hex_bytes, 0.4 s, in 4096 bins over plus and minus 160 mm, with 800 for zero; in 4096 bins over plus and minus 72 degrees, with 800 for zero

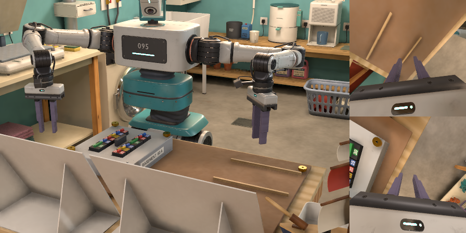R -462 637 1640, 0 100 0, -99 0 11, 37. L 283 627 1522, 0 100 0, -29 -1 96, 42. Base. Camera 749, 0 34 94, 100 1 0

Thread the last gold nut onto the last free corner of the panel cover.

800800800800800800B6C41156F9BC7FC7FB3D9ACA800800800
